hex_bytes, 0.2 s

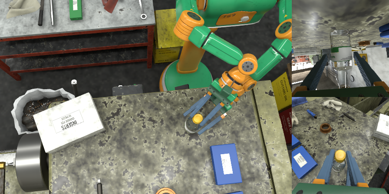R 174 890 188, -52 66 -55, -72 0 69, 30. L 177 994 193, -74 38 -55, 59 0 -80, 71. Camera 1063, 0 96 28, 100 -1 0

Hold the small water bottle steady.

800800800800800800B998028118698008008001CD
